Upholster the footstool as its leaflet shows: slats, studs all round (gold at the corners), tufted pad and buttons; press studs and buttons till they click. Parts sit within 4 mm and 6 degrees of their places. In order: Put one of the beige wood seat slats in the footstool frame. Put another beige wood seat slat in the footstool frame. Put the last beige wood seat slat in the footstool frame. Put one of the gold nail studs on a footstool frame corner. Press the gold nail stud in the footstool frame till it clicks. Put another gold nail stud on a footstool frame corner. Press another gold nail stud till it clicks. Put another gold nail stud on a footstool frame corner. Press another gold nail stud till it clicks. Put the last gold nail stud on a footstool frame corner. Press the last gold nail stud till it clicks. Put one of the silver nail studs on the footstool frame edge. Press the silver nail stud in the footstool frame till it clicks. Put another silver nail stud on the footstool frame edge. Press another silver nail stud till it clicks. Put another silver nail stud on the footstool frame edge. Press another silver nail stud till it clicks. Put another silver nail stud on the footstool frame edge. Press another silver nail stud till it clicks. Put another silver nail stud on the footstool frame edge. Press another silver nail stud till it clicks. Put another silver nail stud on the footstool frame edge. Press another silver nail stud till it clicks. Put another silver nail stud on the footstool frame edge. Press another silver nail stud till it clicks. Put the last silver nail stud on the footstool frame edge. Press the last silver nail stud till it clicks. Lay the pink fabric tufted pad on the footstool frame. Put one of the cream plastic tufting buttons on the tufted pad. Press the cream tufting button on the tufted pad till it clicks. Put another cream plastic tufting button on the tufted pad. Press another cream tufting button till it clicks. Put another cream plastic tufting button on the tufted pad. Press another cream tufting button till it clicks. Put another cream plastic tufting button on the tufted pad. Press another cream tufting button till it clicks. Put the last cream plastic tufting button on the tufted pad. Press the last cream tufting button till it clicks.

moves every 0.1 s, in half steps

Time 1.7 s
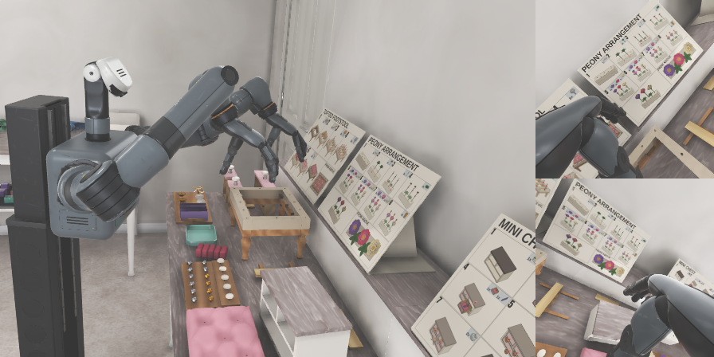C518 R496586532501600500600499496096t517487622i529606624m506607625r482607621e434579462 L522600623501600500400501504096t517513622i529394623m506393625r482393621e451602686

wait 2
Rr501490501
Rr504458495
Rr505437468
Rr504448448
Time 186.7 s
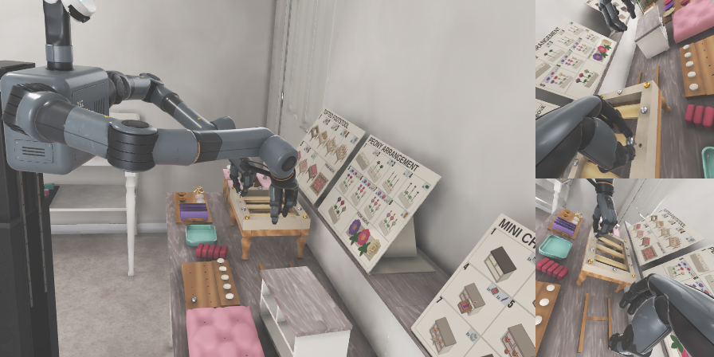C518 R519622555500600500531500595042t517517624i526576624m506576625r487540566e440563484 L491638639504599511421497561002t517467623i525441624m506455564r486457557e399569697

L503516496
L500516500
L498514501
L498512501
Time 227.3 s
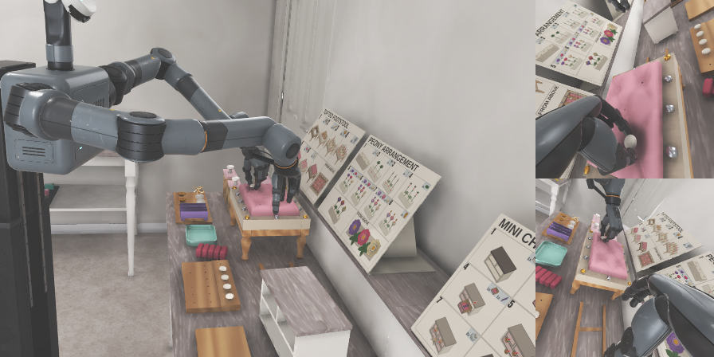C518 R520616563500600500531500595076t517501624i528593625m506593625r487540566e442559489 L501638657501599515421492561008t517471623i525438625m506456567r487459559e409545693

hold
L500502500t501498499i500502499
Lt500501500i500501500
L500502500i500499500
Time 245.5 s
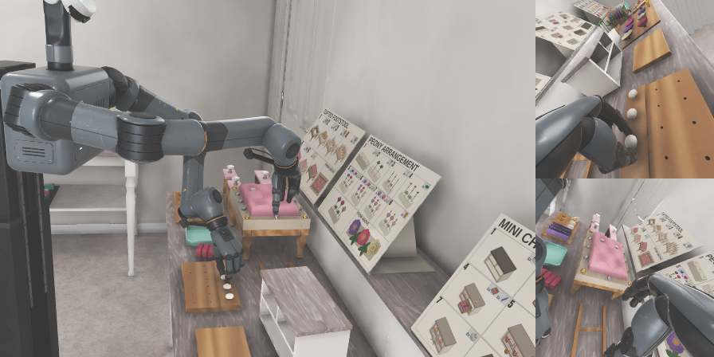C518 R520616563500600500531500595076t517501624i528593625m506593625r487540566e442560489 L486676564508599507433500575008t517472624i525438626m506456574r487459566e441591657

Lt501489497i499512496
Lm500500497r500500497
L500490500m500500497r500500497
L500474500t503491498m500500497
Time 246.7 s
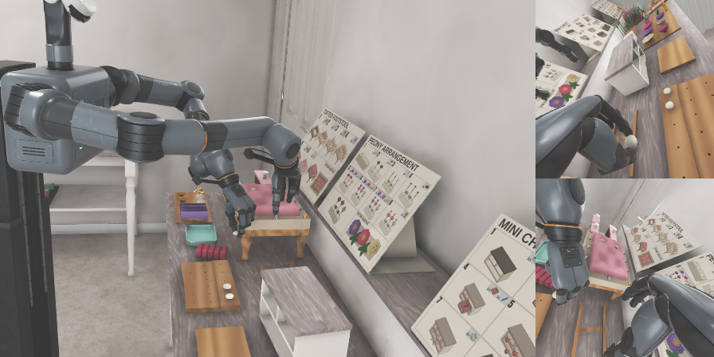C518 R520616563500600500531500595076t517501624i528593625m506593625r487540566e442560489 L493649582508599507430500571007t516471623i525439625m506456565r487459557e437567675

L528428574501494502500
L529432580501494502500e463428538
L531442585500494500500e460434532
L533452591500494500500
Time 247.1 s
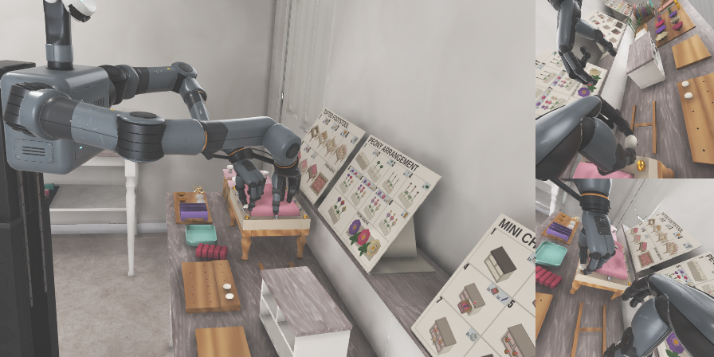C518 R520616563500600500531500595076t517501624i528593625m506593625r487540566e442560489 L499633601507599507426501568007t516471623i525439625m506455564r487458557e429553683

L534466595t503490498m500500499r500499500
L535478599501494502500
L535492601
L537502600502494499500
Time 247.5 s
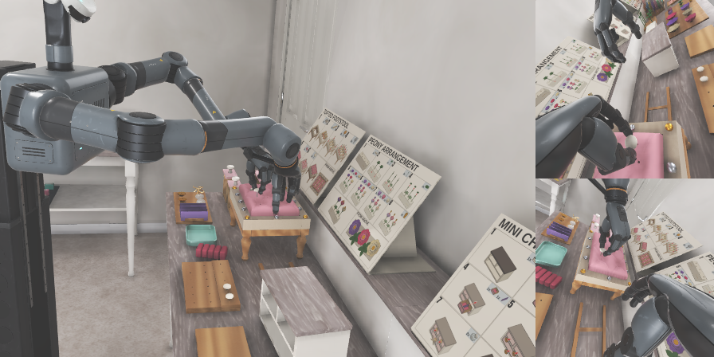C518 R520616563500600500531500595076t517501624i528593625m506593625r487540566e442560489 L506627622506600507424500565007t516471623i525439625m506455563r486457557e421546687

L535506597502494499500
L533508593500494500500
L528510574500496500500
L516518548
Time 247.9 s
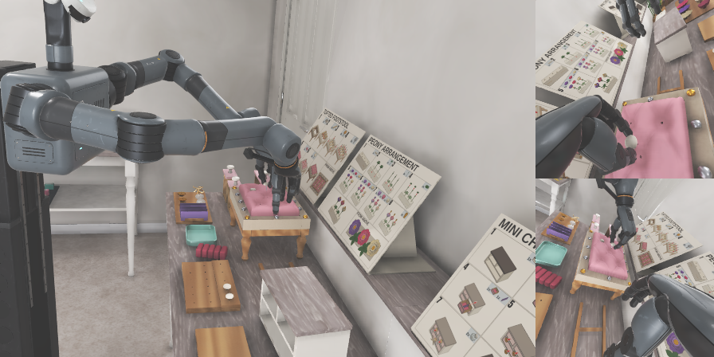C518 R520616563500600500531500595076t517501624i528593625m506593625r487540566e442560489 L513629641506600507422501562007t516471623i525439625m506455563r486457557e418545689

L507518521
hold
hold
hold
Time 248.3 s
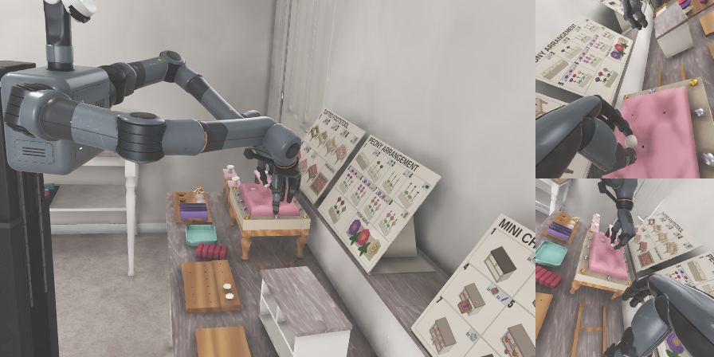C518 R520616563500600500531500595076t517501624i528593625m506593625r487540566e442560489 L514632644506600508422500562007t516471623i525439625m506455563r486457557e419546689

hold
L504506498508498502500
L504512495514498506500e520496487
Re498492501 L504516495512500505500e520498487
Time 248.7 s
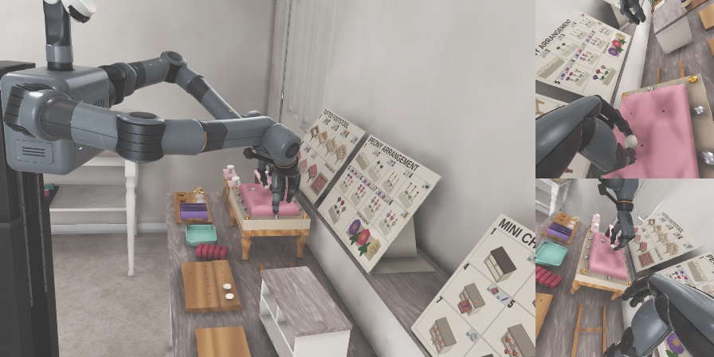C518 R520616563500600500531500595076t517501624i528593625m506593625r487540566e442560489 L514633644504599513421495561007t516471623i525439625m506455563r486457557e421546687

L503514496e509504495
L497516499
L498514501
L500512500
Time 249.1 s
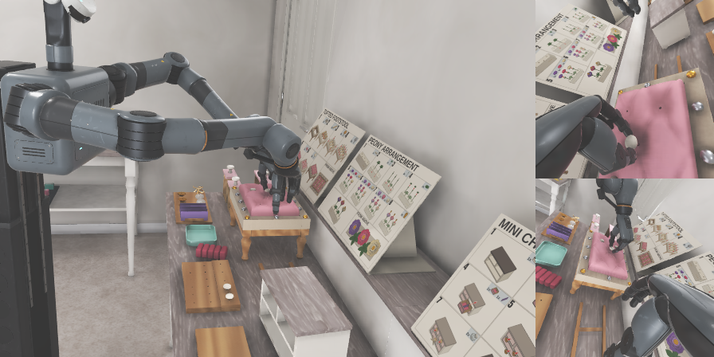C518 R520616563500600500531500595076t517501624i528593625m506593625r487540566e443559489 L515636644503599515421493561007t516471623i525439625m506455563r486457557e423547686

L500510500
hold
hold
hold
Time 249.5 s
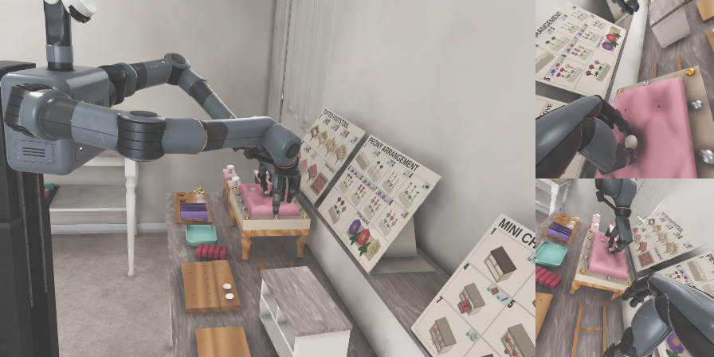C518 R521616563500600500531500595076t517501624i528593625m506593625r487540566e443559489 L515638644503599515421493561007t516471623i525439625m506455563r486457557e423548686

L500500500t502492498i499508497
L500502500t501497499i500503499
Lt500501500i500499500
Lt500501500i500499500
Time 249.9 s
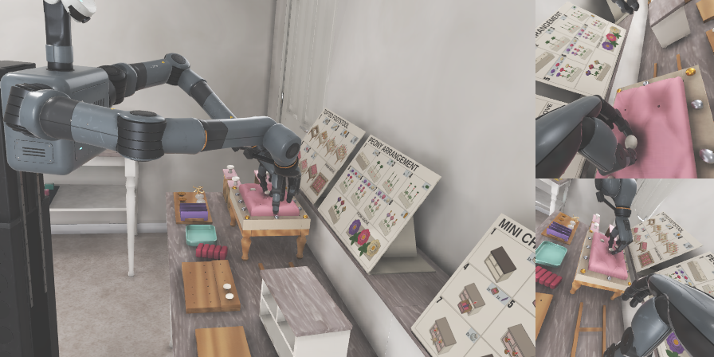C518 R520616563500600500531500595076t517501624i528593625m506593625r487540566e443559489 L515638644503599515421493561009t516472623i525439625m506455563r486457557e423548686

Lt500502500i500498500
L499496498t500502500i500497500
L499486498t501505500i501492500m500500502r500501502
L498476501i501491500m500501506r500501505
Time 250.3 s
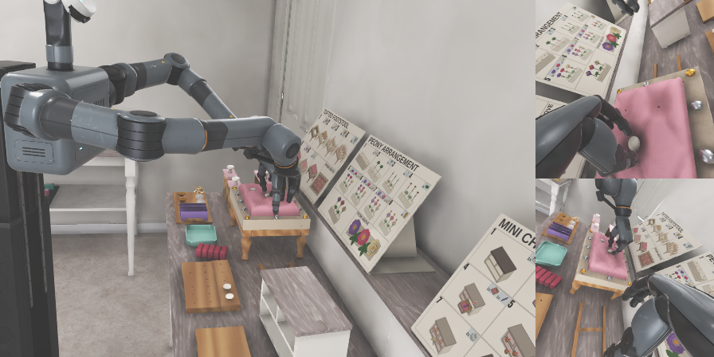C518 R520616563500600500531500595076t517501624i528593625m506593625r487540566e443559489 L515637644503599515421493561012t516474624i525436625m506455563r486457557e423547686

L489482513506500508500t500502500i500495500m500502507r500501505
L479494520513498516500m500501507r500501506
L481502519513496516500t500499500m500500505r500501505
L489506513512498514500m500499504r500501504
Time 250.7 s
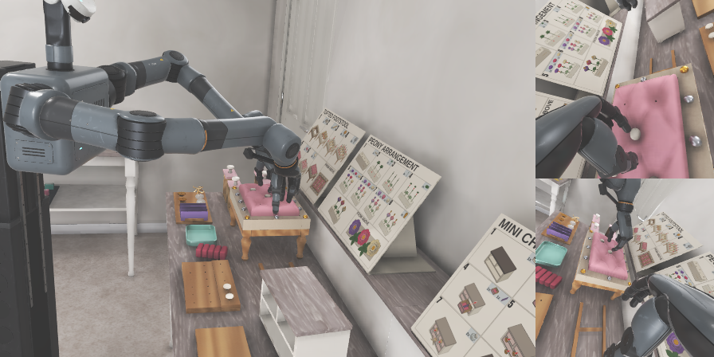C518 R520616563500600500531500595076t517501624i528593625m506593625r487540566e442559489 L511634647495598521421483559017t516477624i526430625m506457572r487459564e422545687

L496516505
L500524500r500500501
L498524501
L496526505501498502500
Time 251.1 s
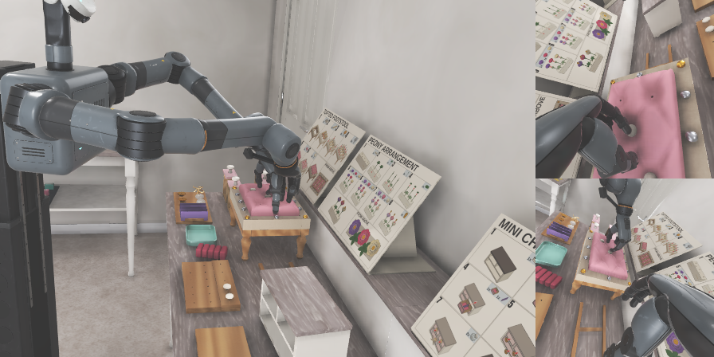C518 R520616563500600500531500595076t517501624i528593625m506593625r487540566e443559489 L511637647492597524422479559015t517477624i525434624m506456574r487460566e424546686

L496524505
Li500494502
Li501492502
L495520507i501490503
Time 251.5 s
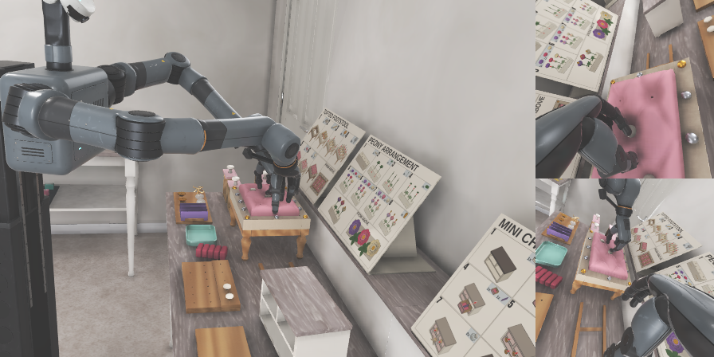C518 R520616562500600500531499595076t517501624i528593625m506593625r487540566e442559489 L511637647493597524421480558014t517477624i525437623m506456574r487460566e424547685

L495518507i501489503
L495504507i501488503
L495488503i501487503
L494476476500502500500i501488502
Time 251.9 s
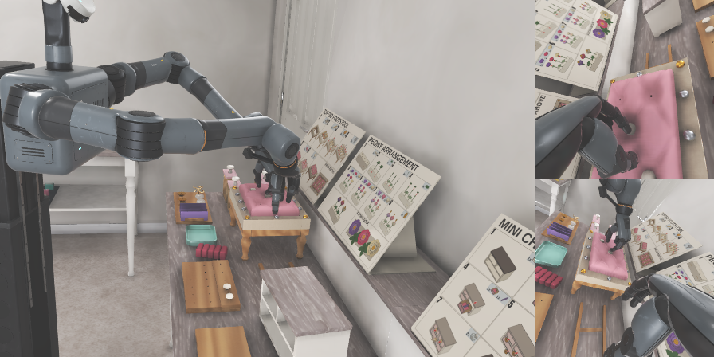C518 R520616563500600500531500595076t517501624i528593625m506593625r487540566e443559489 L510637648492597524421479558016t517477624i525432625m506456574r487460566e423546686

L491468444499504498500
L481478417496504497500i500503499e510492493
L476494404496504497500i499507499e519498488
L476504399495506496500i499507499e524506485
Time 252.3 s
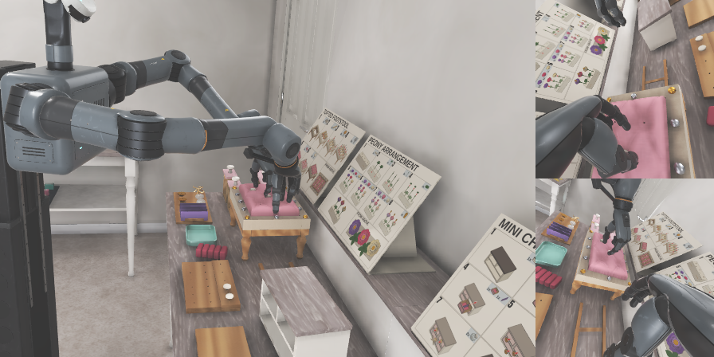C518 R520616563500600500531500595076t517501624i528593625m506593625r487540566e443559489 L507632632494597522423481561019t517477624i526426626m506456574r487460566e425545685

L477508401494506497500
L475512402494506497500
L475514402495506496500
L474520400495506496500
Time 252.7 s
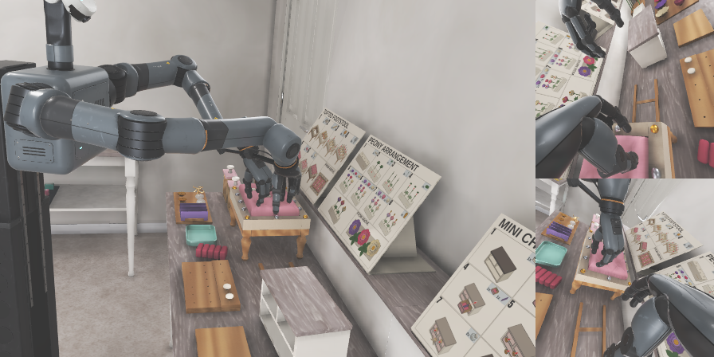C518 R521616563500600500531500595076t517501624i528593625m506593625r487540566e443559489 L502634611498598519425486565017t517477624i526430625m506456574r487460566e431549680

L475528402494506497500
L477536406494504497500e539536466
L478542407494504497500
L478546412494506497500
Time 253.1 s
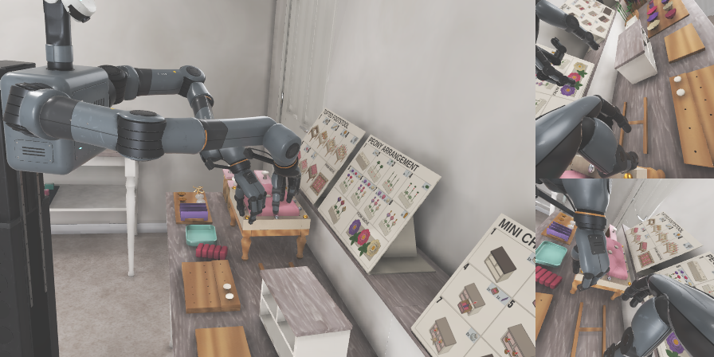C518 R520616563500600500531500595076t517501624i528593625m506593625r487540566e442559489 L498642590501599515427490568017t517477624i526430625m506456574r487460566e440557672

L477552415494506497500
L478556416494506494500
L479556418494506494500
L478558416494506497500e519562442
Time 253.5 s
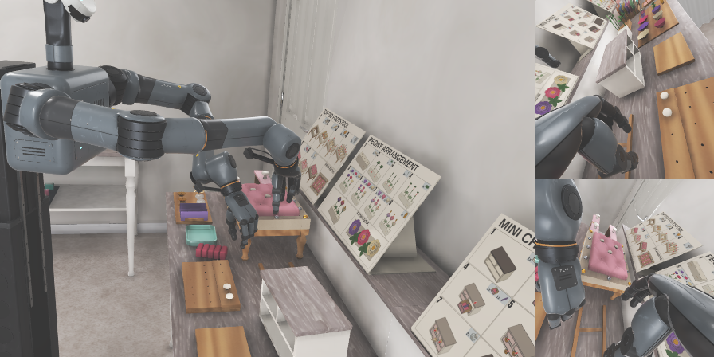C518 R520616563500600500531500595076t517501624i528593625m506593625r487540566e442559489 L493654571504599511430495571017t517477624i526430625m506456574r487460566e446571662

L479556418494504497500e514560441
L482554423495504496500e508560442
L484550431495504496500e501554447
L488542456496504497500
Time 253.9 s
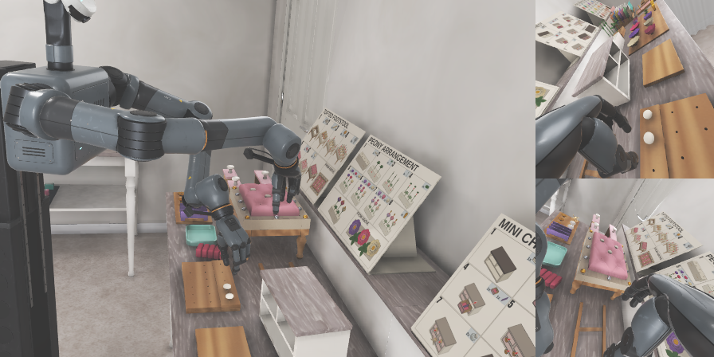C518 R520616563500600500531500595076t517501624i528593625m506593625r487540566e442559489 L490665554507599508432499574017t517477624i526430625m506456574r487460566e448583649

L494534480
L498520496
hold
L500500500499500498500
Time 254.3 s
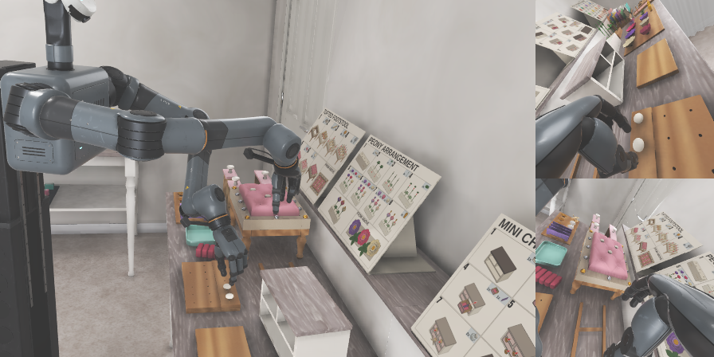C518 R520616563500600500531500595076t517501624i528593625m506593625r487540566e442559489 L489670551507600507433500574017t517477624i526430625m506456574r487460566e447587647

hold
hold
L500510500
L500520500
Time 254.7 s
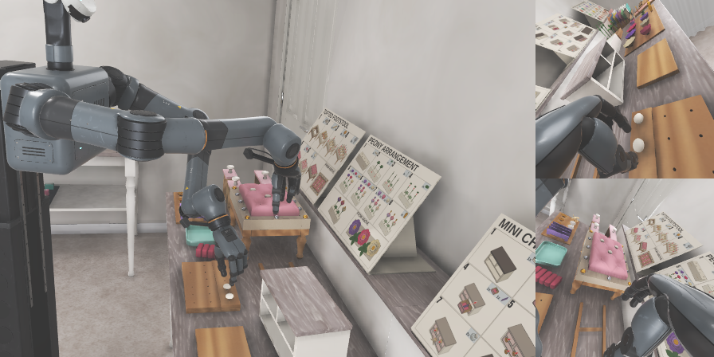C518 R520616563500600500531500595076t517501624i528593625m506593625r487540566e443559489 L489671551508599507433500574017t517477624i526430625m506456574r487460566e447588646

L500526500
L500524500
L499518498
L500512500
